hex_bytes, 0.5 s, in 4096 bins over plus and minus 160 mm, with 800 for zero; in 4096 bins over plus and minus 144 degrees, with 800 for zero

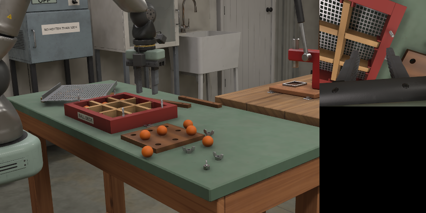R -51 271 1322, 0 100 0, 87 0 -50, 44. Base. Camera 369, -1 24 97, 100 5 0

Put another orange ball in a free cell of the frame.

6BCDA17FA7FC801848993800800800
